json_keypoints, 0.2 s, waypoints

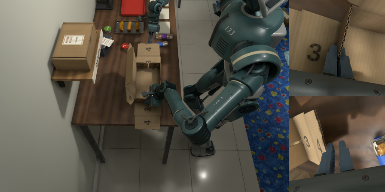R 432 -237 90, 15 46 -87, -1 -88 -47, 10. L 452 127 27, 48 -18 -86, -1 -98 20, 3. Base. Camera 442 764 1078, 2 -54 -84, -100 0 -2
{"right": {"points": [414.6, -292.4, 194.4, 432.5, -223.5, 96.6, 432.1, -249.8, 82.5]}, "left": {"points": [393.5, 149.2, 129.6, 451.5, 115.8, 29.3, 451.8, 138.2, 24.7]}, "base": [0.0, 0.0, 0.000]}

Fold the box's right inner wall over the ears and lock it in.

{"right": {"points": [415.7, -251.7, 225.1, 433.6, -183.0, 127.2, 433.2, -209.5, 113.1]}, "left": {"points": [393.2, 135.5, 129.6, 451.4, 111.2, 26.8, 451.8, 135.8, 24.1]}, "base": [-0.5, -0.3, 0.000]}
